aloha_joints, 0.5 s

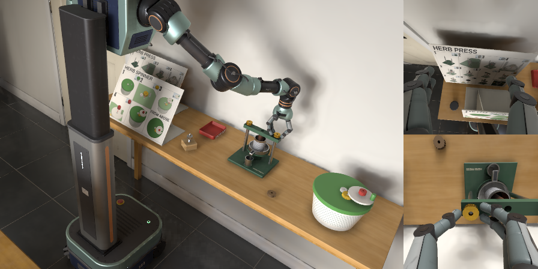R joints 22 45 48 41 -81 -121, 450 -628 974, 0 0 -100, -4 100 0, 33, tips 0 -26 145, 12 24 146, -12 24 147. L joints -3 10 139 7 -106 100, 441 259 1162, 50 2 -87, 5 -100 0, 126, tips 0 75 145, 12 -74 147, -12 -74 147. Torso joints 930. Base. Camera -927 -1119 1862, 70 46 -55, 60 -79 10
[-0.056, 0.171, 2.431, 0.124, -1.846, 1.739, 1.00, 0.000, 0.075, 0.145, 0.012, -0.074, 0.147, -0.012, -0.074, 0.147, 0.392, 0.781, 0.841, 0.720, -1.414, -2.106, 0.26, 0.000, -0.026, 0.145, 0.012, 0.024, 0.146, -0.012, 0.024, 0.147, 0.930, 0.000, 0.000, 0.000]

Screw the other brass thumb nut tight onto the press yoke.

[-0.056, 0.172, 2.431, 0.125, -1.846, 1.740, 1.00, 0.000, 0.075, 0.145, 0.012, -0.074, 0.147, -0.012, -0.074, 0.147, 0.399, 0.780, 0.833, 0.718, -1.419, -2.905, 0.26, 0.000, -0.026, 0.145, 0.012, 0.025, 0.146, -0.012, 0.024, 0.147, 0.930, 0.000, 0.000, 0.000]
